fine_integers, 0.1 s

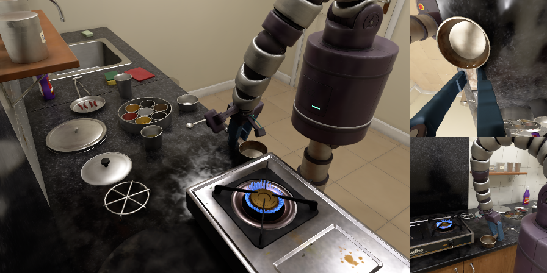R 441 -56 873, -11 -33 -94, 98 12 -16, 34. Camera 955 582 1485, -43 -69 -59, -85 53 0
44055,-5575,87256,19385,22528,-4955,3414

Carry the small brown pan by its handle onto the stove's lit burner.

43934,-5662,87149,19374,22540,-4937,3415
